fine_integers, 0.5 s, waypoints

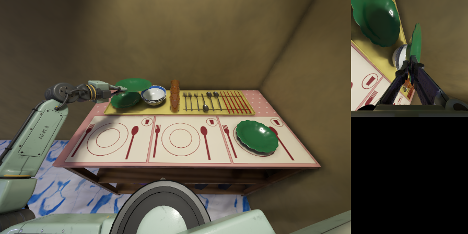R 798 126 189, 67 -58 -46, 35 -30 89, 4. Base. Head -14 47. Camera 233 -19 537, 66 -16 -73, -24 -97 0
79829,12554,18875,19041,8747,5253,359,0,0,0,-2446,8212

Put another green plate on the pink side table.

65468,1865,18288,20234,2740,1701,22,-7,2,1,-2459,8211
